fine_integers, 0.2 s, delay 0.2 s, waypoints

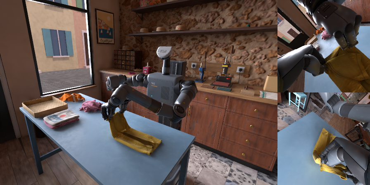R 450 -113 134, 0 -13 -99, 9 99 -13, 0, tips 15 39 124, 24 52 125, 6 52 126, -13 48 121. L 574 -109 133, 0 -14 -99, 13 98 -14, 0, tips 16 -38 123, 24 -51 125, 6 -51 125, -13 -48 121. Base. Camera 1111 550 562, -75 -59 -30, -62 78 2
44974,-11349,13449,1410,31247,-2049,0,1512,3909,12441,2385,5150,12525,560,5206,12575,-1266,4814,12124,57396,-10880,13299,2000,31199,-2170,0,1637,-3844,12316,2377,-5052,12493,560,-5116,12521,-1265,-4790,12074,0,0,0

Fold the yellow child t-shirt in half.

44834,-6351,15449,1420,31250,-1968,0,2249,7763,10500,2179,2874,11403,560,3921,11866,-1318,4792,12120,57255,-5882,15299,2036,31245,-2159,0,2145,-7192,10600,2180,-2895,11404,560,-3992,11874,-1219,-4788,12074,-5,0,3
